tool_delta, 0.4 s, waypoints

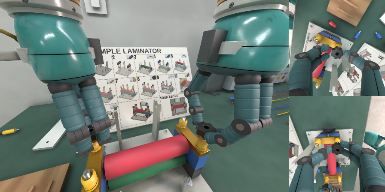R 106 117 128, -2 100 -4, 30 -3 -95, 19, tips 0 -19 145, 12 16 146, -12 19 146. L -91 121 122, 1 100 1, -64 0 77, 34, tips 0 26 145, 12 -25 147, -12 -25 146. Base. Head 0 26. Camera 266, 0 44 90, 100 0 0

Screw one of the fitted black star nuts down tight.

R501500505500500500485t500519492i500486495m500483493 L500500500500500459490t500495500i500506499m500504500 B500500500 E500500
